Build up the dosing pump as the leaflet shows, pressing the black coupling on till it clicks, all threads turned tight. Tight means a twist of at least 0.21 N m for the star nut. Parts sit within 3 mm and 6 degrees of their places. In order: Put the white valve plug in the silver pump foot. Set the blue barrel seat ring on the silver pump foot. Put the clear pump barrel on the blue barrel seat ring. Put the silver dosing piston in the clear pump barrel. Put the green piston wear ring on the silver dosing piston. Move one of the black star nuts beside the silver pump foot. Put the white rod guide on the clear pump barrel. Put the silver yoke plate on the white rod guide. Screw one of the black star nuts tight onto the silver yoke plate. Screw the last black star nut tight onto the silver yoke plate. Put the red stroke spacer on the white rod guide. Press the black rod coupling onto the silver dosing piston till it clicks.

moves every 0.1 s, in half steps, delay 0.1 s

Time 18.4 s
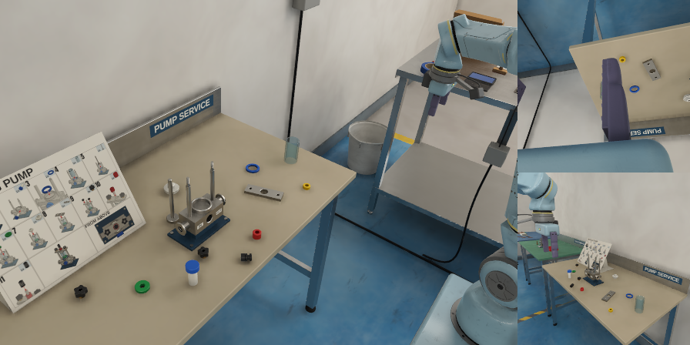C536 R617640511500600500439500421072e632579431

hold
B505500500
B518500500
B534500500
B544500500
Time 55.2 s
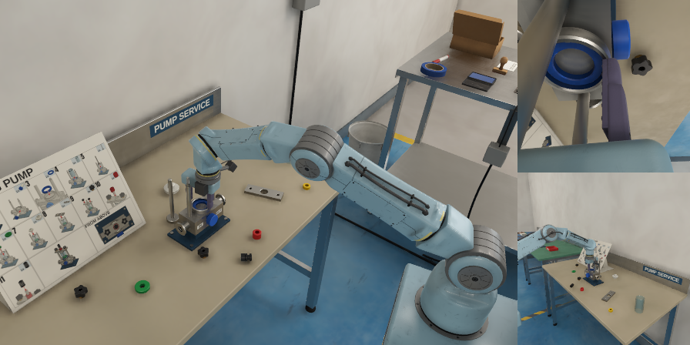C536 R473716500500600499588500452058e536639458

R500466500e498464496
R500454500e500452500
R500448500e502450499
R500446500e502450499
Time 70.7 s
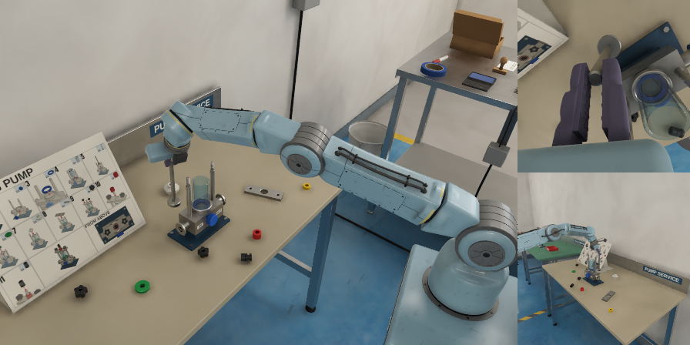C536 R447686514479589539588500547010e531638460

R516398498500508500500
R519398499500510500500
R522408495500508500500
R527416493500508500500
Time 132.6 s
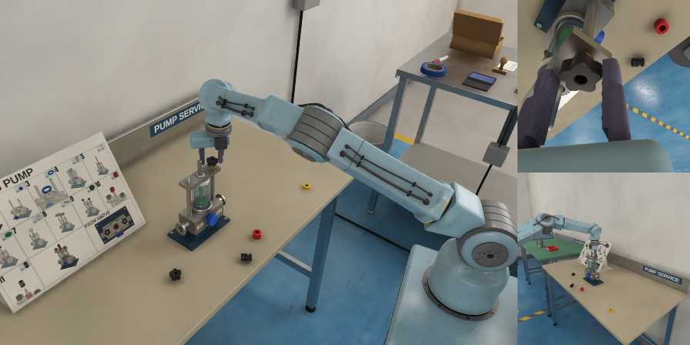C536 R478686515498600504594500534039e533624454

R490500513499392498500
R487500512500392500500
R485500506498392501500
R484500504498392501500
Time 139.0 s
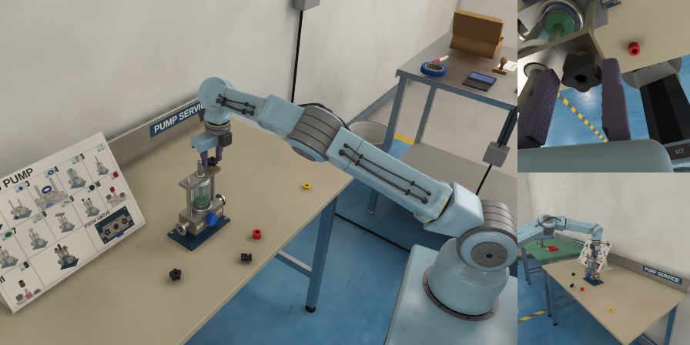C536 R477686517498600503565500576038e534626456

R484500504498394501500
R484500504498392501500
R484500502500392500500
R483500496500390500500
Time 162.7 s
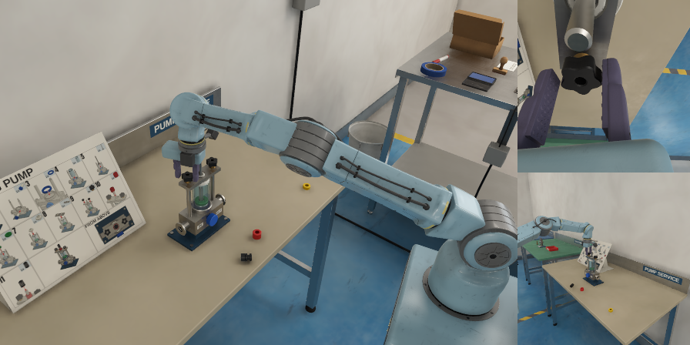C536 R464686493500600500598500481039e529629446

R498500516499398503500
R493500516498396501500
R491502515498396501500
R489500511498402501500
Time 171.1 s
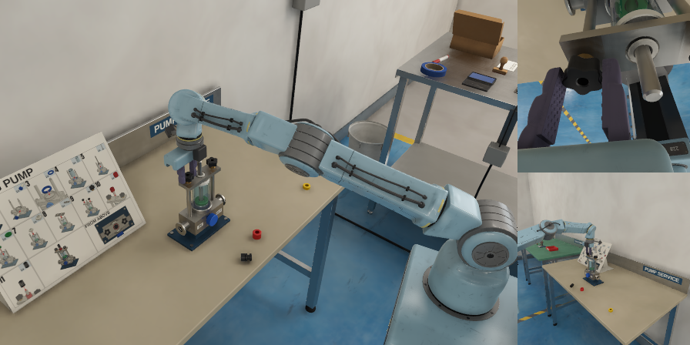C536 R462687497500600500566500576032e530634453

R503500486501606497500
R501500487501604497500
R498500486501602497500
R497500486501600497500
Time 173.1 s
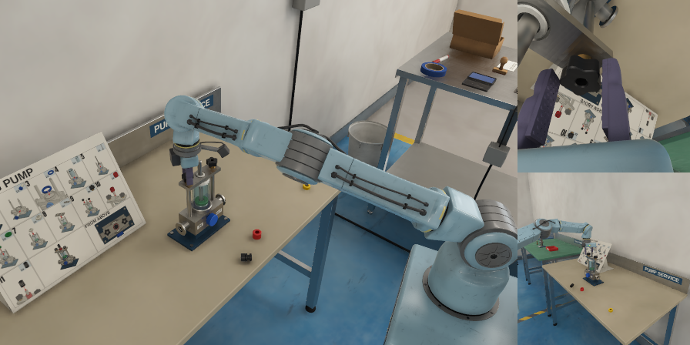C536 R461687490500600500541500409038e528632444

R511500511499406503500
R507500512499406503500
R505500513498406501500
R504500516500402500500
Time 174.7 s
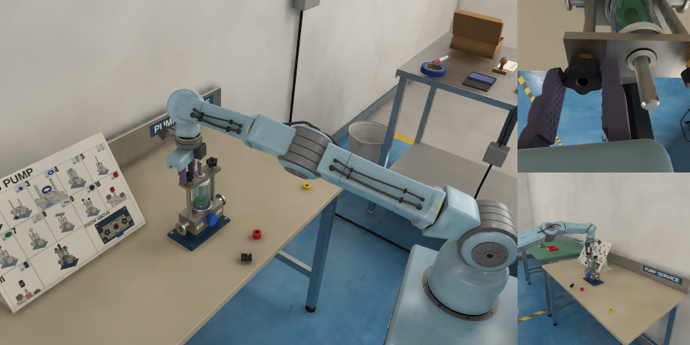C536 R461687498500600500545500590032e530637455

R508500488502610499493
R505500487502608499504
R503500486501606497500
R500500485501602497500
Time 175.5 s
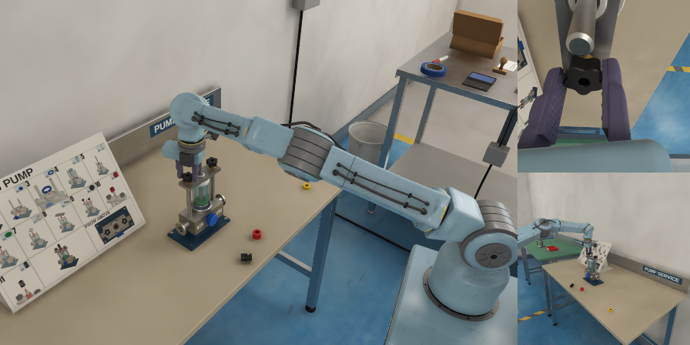C536 R463687493500600499592500460031e528631445

R490500491501592497500
R489500494499592498500
R488500496499584498500
R490500497499552498500
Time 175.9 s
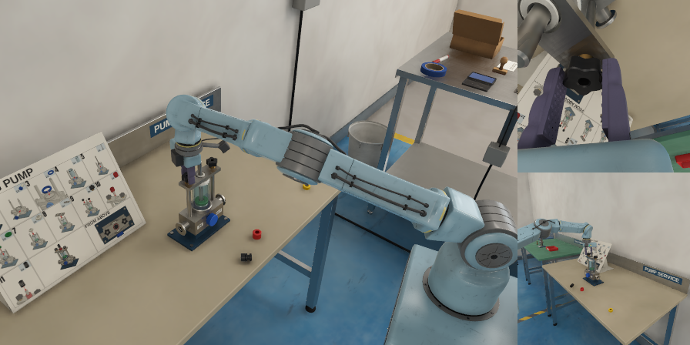C536 R461687491500600500545500411031e528633444

hold
R498500501500502500500
R498500501
hold
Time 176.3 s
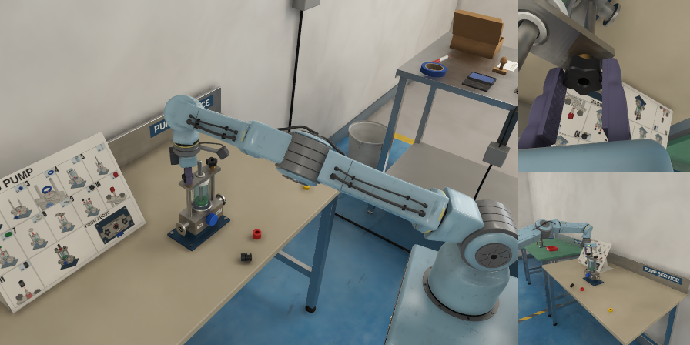C536 R461687490500600500523500403031e528634445

R498500501500500500510
R497500499500500500507
R499500498500494500500
R506500500500462500500
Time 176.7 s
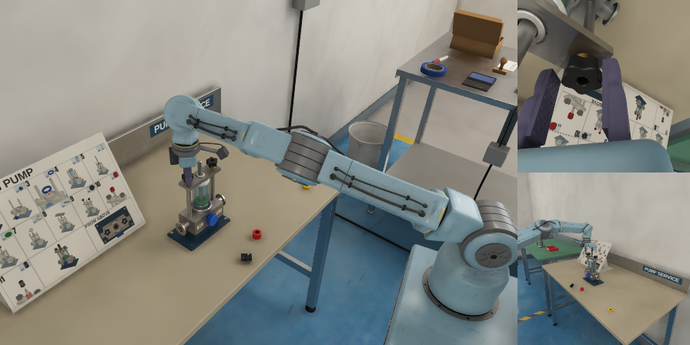C536 R460687490500600500523500403038e527634445

R512500502498430501500
R511500506498416501500
R511500511499410503500
R509498511499408503500
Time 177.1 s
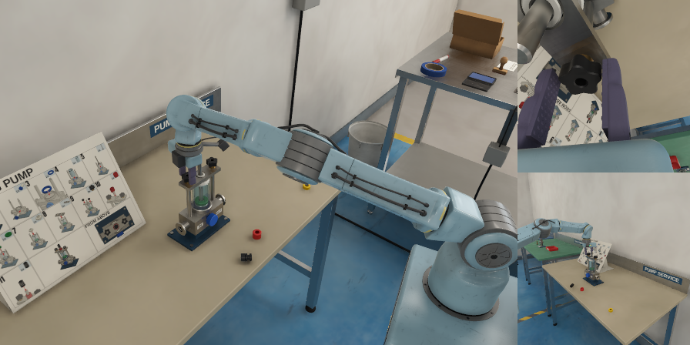C536 R462687491501600500568500427038e528632444

R507500512500406500500
R506502515500402500500
R502502514498400501500
R500498515499400503500
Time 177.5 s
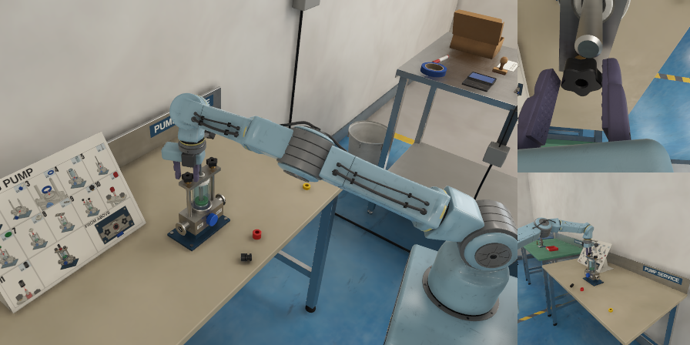C536 R464687494501600500599499489038e528631445

R496500517499398503500
R493500516498394501500
R491502515498396501500
R489500511498398501500
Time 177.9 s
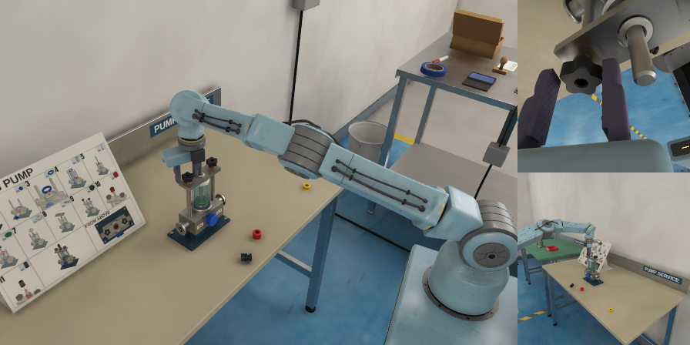C536 R463687497500600500579500561038e529633450

R491500504498422501500
R492500501500452500488
R495500498501476502500
R499500498500500500500
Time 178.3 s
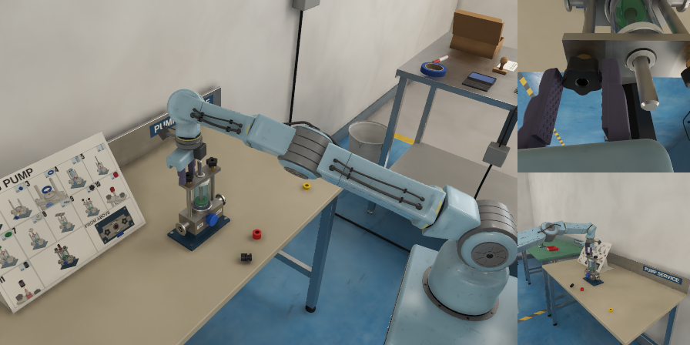C536 R461687498500600500539500592031e530637455

R507500495499546498500
R510500492500588500500
R511500489502608499493
R509500485501610497504
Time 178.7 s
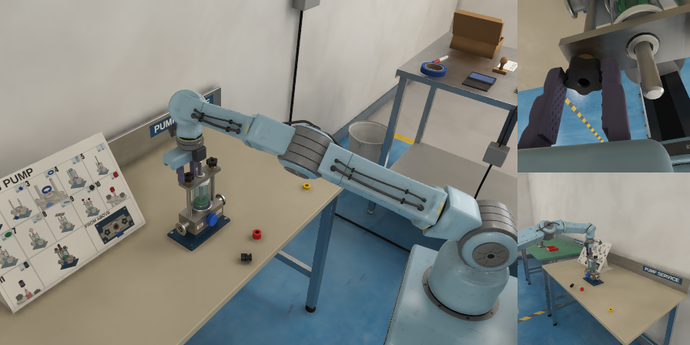C536 R462687497500600500573500568031e529635452

R505500485501606497500
R503500486501604497500
R500500485501600497500
R496500484500602496500
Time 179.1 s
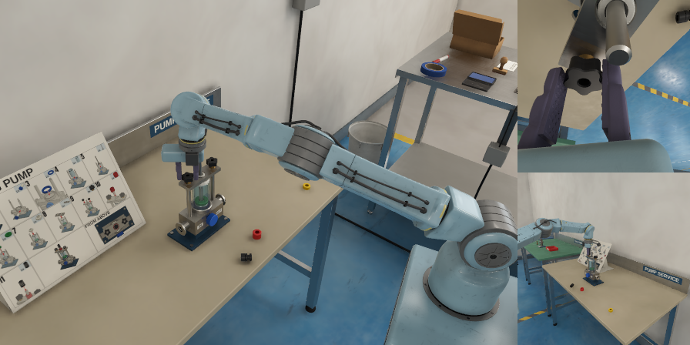C536 R463687494499600500600501498031e529631447

R494500485500600496500
R493500488501596497500
R491500489501594497500
R488500492501592497500
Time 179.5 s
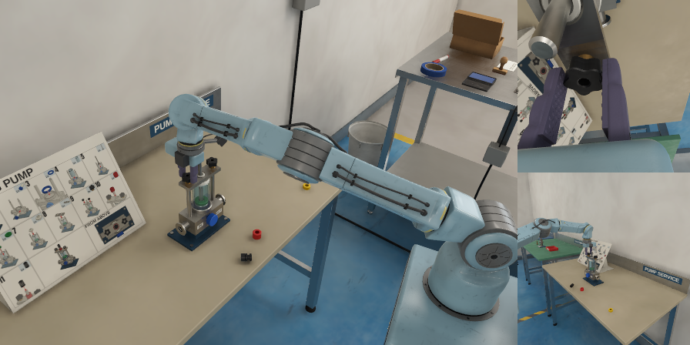C536 R463687492499600500573501432031e528631444

R486500493501592497500
R490500496499570498500
R493500499499536498500
hold
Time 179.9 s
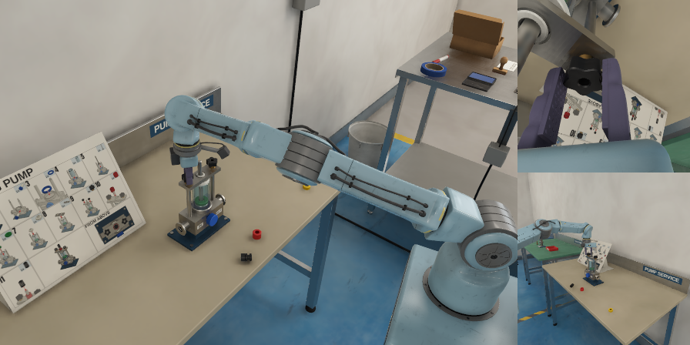C536 R461687490500600500525500403031e528633444

hold
R497500499500500500510
R498500496500494500507
R504500498500464500500
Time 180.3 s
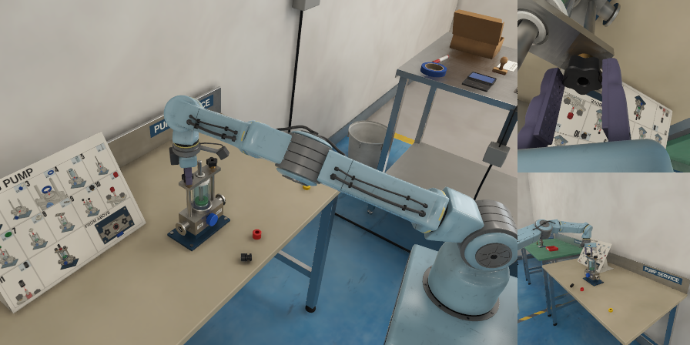C536 R460687490500600501524500403038e527634445

R512500502498432501500
R513500505498414501500
R510500509498410501500
R509500511498410501500
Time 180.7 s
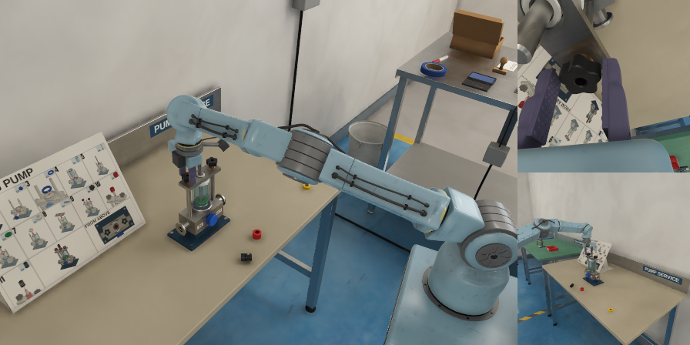C536 R462687491500600500569500427038e528632443

R508500514499408503500
R506500515499404503500
R502500514500402500500
R500500515500400500500
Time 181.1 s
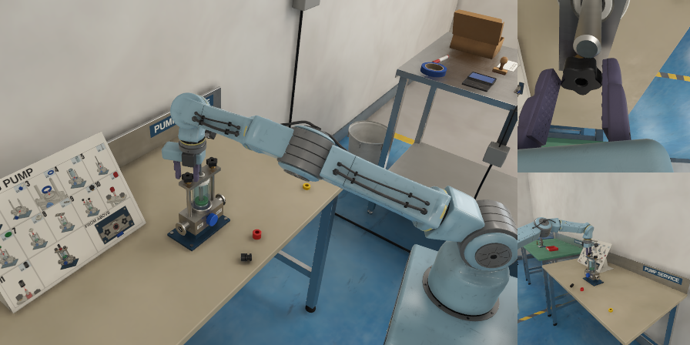C536 R464687494500600500599500489038e528631445

R497500514498398501500
R493500516499396503500
R491502515499396503500
R489500511498398501500
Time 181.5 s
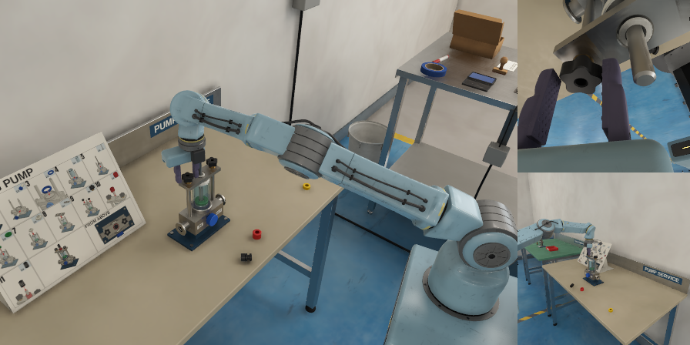C536 R463687497500600500579500562038e529633450

R490500506498424501500
R493500503498450501488
R495500498500476500500
R498500496500500500500
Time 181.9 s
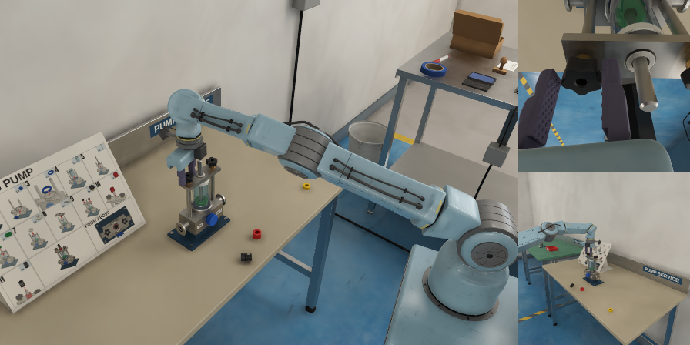C536 R461687498500600500539500592035e530637455

R505500496500546500500
R510500492502588499500
R511500489501608497492
R507500486501610497500
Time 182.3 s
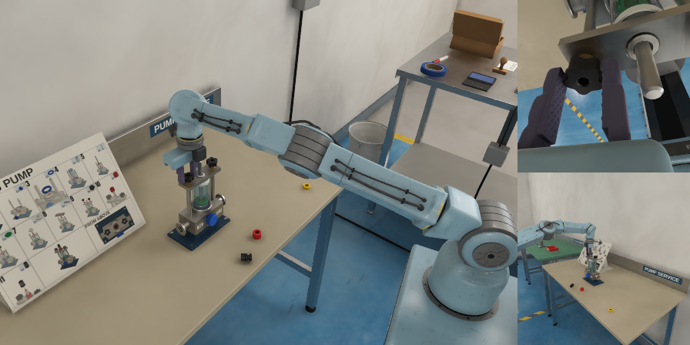C536 R462687497500600500573500568031e529635452

R505500485501606497500
R503500486501602497500
R498500486501600497500
R497500486501598497500
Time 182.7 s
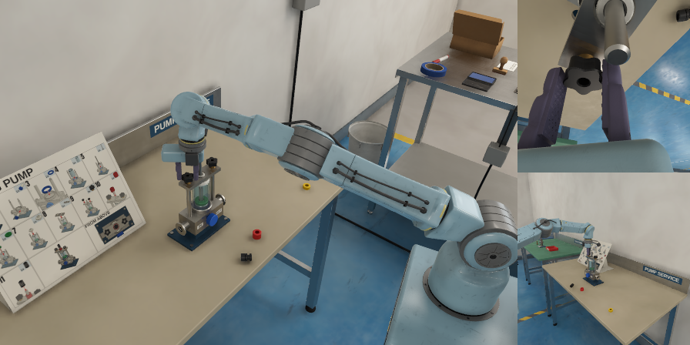C536 R463687494499600500600501496031e529631447

R495500487500596496500
R491500489500594496500
R489500489501594497500
R488500492501590497500
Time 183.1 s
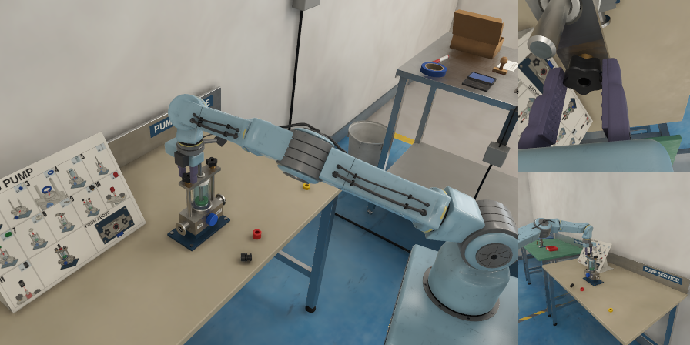C536 R462687492500600500572500431031e528632444

R487500495499590498500
R490500496500572500500
R493500499500534500500
hold
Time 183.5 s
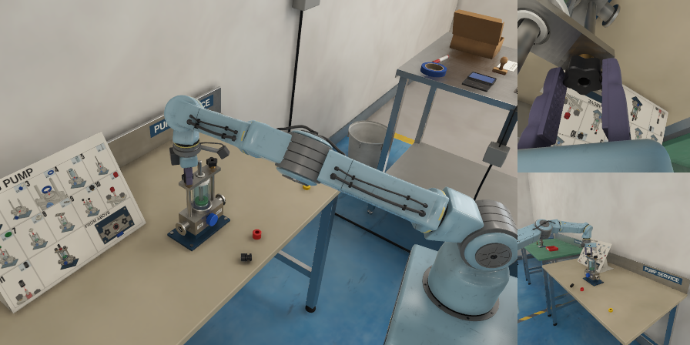C536 R461687490500600500524500403031e528633445

hold
R497500499500500500510
R499500498500494500507
R504500500500462500500
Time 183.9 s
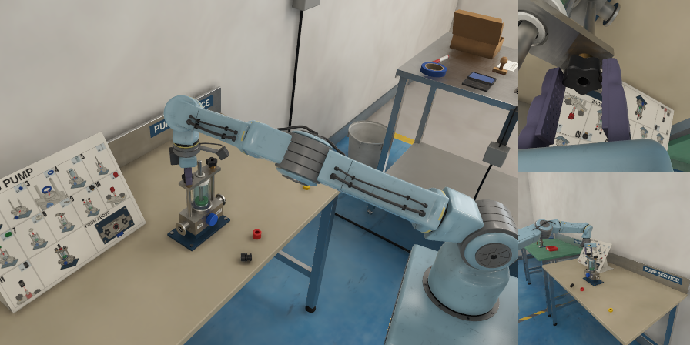C536 R460687490500600500523500403036e528634445

R512500502498428501500
R513500505498412501500
R512500508498410501500
R509500511499406503500
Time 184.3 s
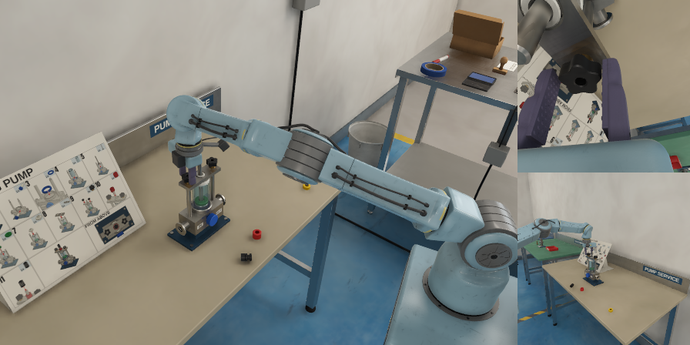C536 R462687491501600500568500427038e528632444

R508500514499404503500
R506500515500404500500
R502500514500402500500
R499500513499400503500
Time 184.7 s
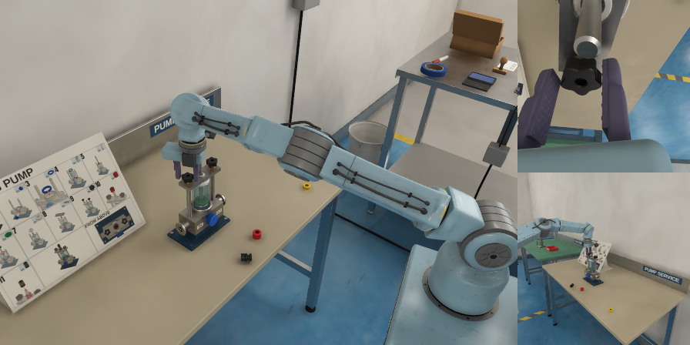C536 R464687494501600500599499489038e528631445

R496500517499396503500
R494500518498396501500
R491502515498396501500
R489500511498400501500
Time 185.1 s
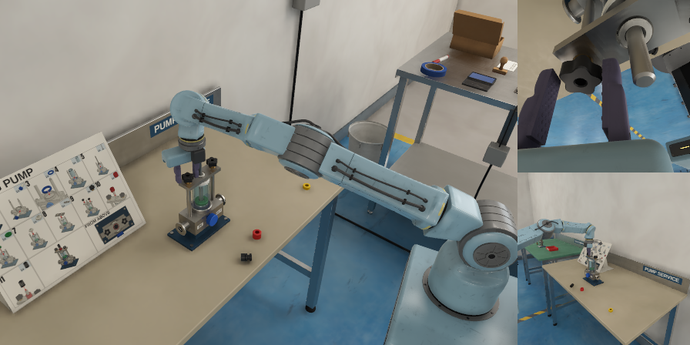C536 R463687497500600500579500562038e529633450

R489500505498424501500
R492502501498452501489
R495500498500476500500
R500498496500500500500
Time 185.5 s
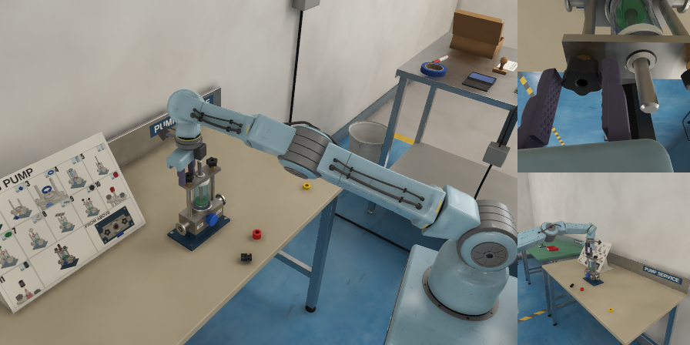C536 R461687498500600500539500592032e530637455

R505500496500542500492
R510500492502582499500
R511500489502602499500
R508500488501606497504
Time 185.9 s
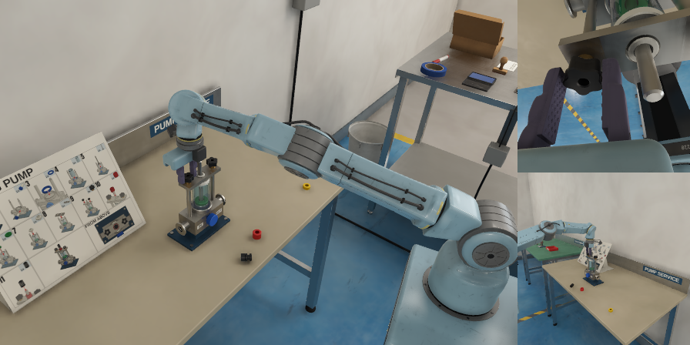C536 R462687497500600500571500570031e529635453

R505500485501604497500
R503500486501600497500
R501500487501582497500
R498500490501562497500
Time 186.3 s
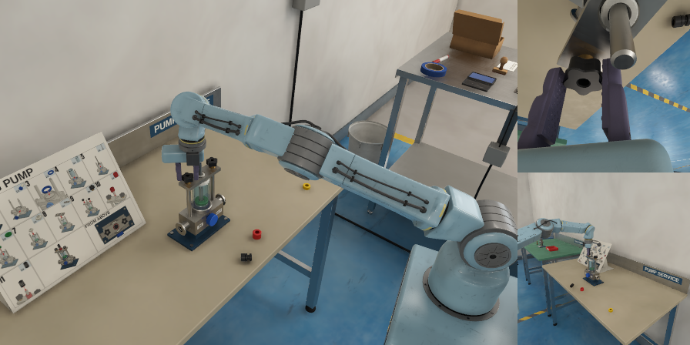C536 R463687495499600499600501505031e529632447

R498500490501552497500
R497500493501550497500
R497500493501548497500
R495500493501544497500
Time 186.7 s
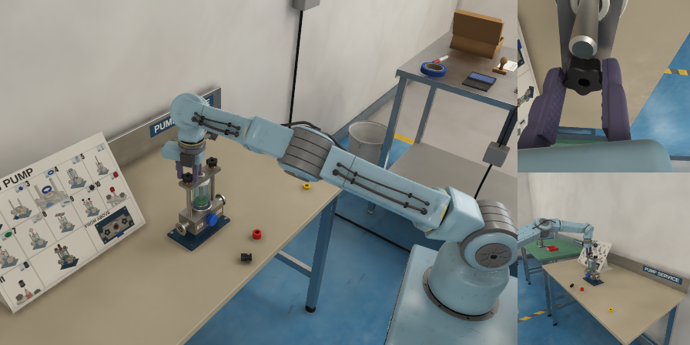C536 R463687493500600500595500468031e528631445

R496500495499530498500
hold
R497500497500506500500
hold
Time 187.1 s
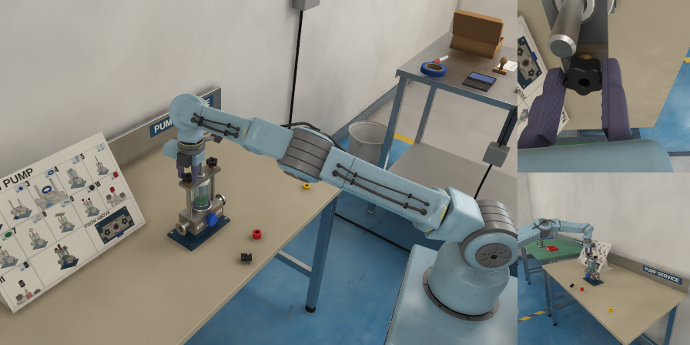C536 R463687493500600500589500454031e528631445

hold
R500500500500500500500
hold
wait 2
R500500500500500500510
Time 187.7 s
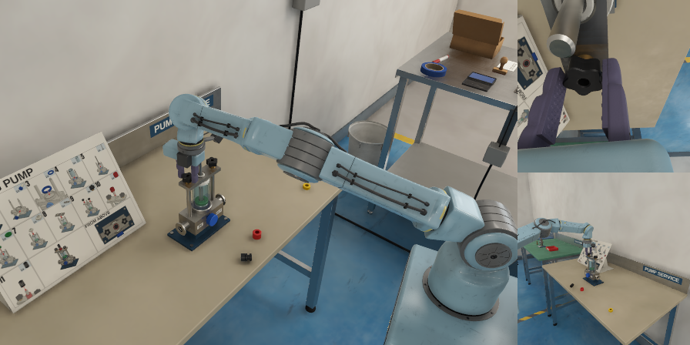C536 R463687493500600500588500453031e528631444

R500500500500500500508
hold
hold
hold
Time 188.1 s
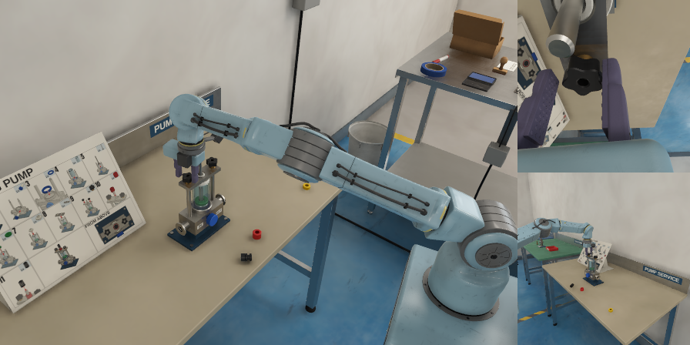C536 R463687492500600500588500453040e528631444

R500494500
R502488499
R511472500
R524456501500502500500
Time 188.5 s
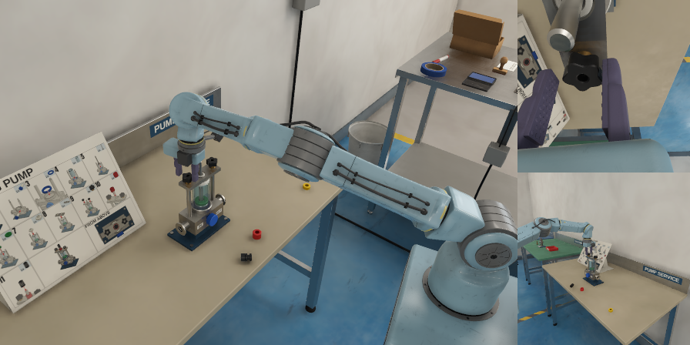C536 R464685492500600500588500453040e528630444

R546446503500504500500
R570450506500504500500
R585460508500504500500
R597472510500506500500
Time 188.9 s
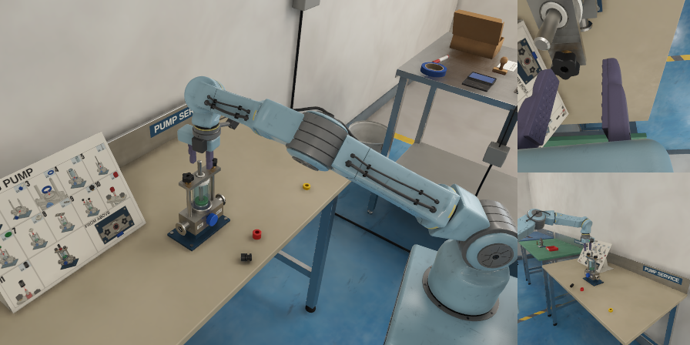C536 R475675494500600500587500451040e532619438

R597492510500506500500
R592512508499506498503
R576542506499506498500
R554568506500506500500
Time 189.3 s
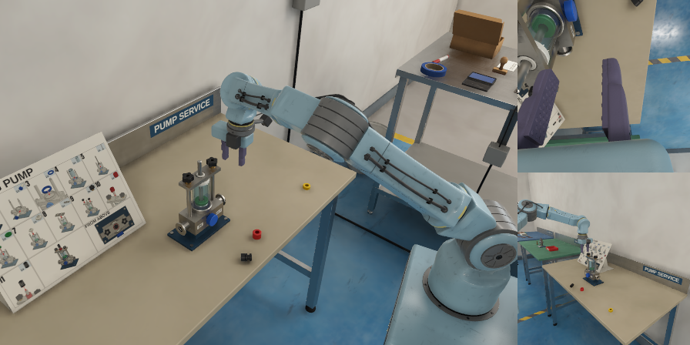C536 R496675496500600500585500447039e537607429

R538588504500504500500
R532598504500504500500
R529602503500506500500
R527606502502506499500
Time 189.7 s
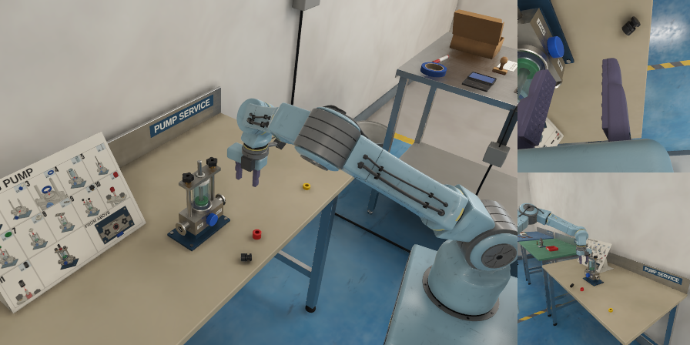C536 R504694497499600499583500444043e534611428

R527602502502506499500e472558505
R527600502500506500500e474560511
R527598502500506500500
R522590502500504500500
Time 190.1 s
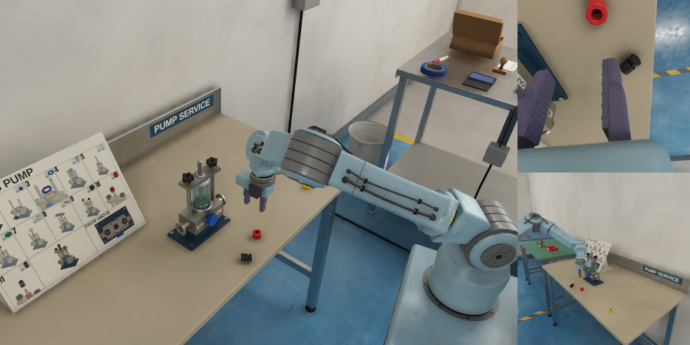C536 R510717497500600500580500440043e528623430

R515566500500504500500
R512542502
R504522500
R500506500
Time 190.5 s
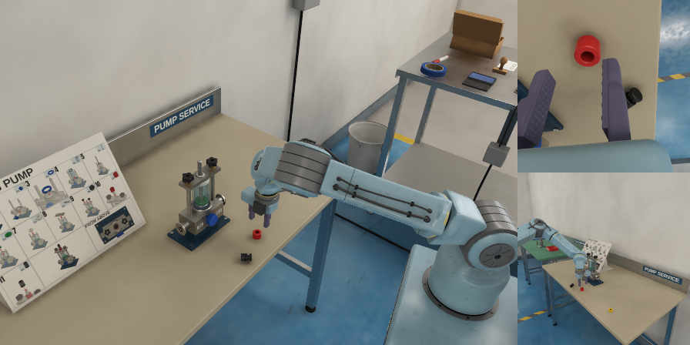C536 R513730498500600500579500438042e526632433

hold
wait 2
R497508497
R493516494
R490528491
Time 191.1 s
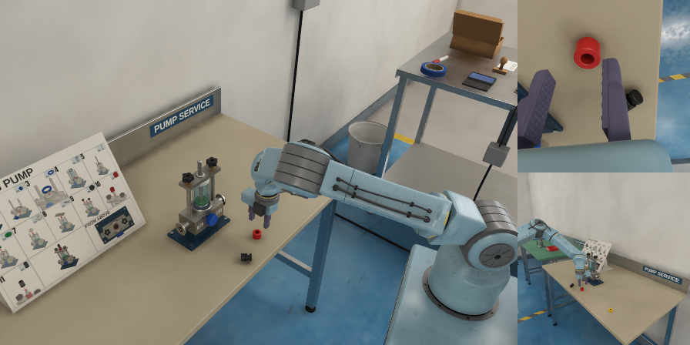C536 R513731497500600500579500439043e526633433

R490534491
R493536494
R497532499
R498520501
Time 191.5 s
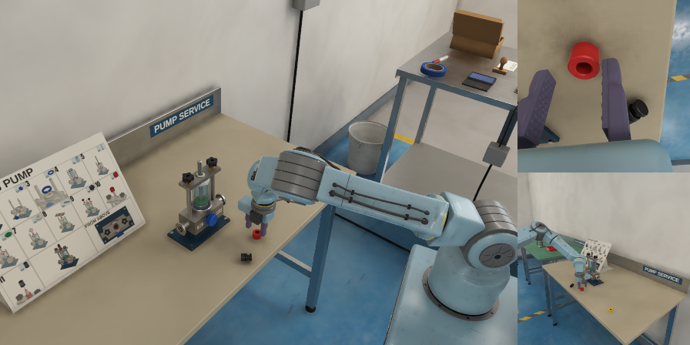C536 R511737496500600500579500439042e524638433

R498510501501500502473
hold
hold
R498500501
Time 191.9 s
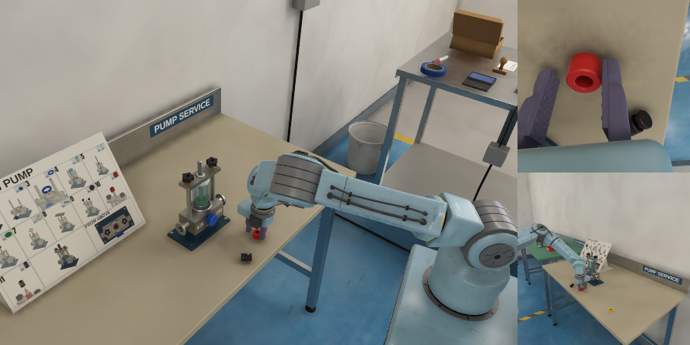C536 R511740496499600500579500439034e524640434

hold
hold
hold
hold
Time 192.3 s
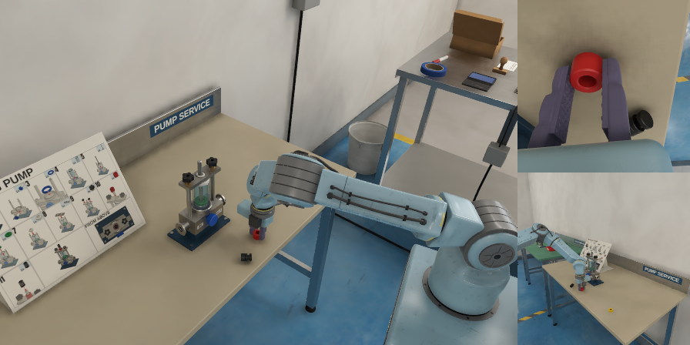C536 R510740496499600500579500439024e524640434

hold
R502490499
R504476498
R498452501
R490432502e508462484
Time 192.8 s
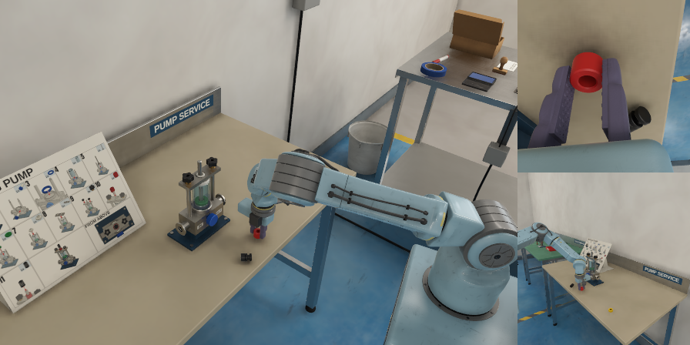C536 R511738496499600500579500439024e524638433

R486416502
R481404501499500498500
R482398503
R480396504
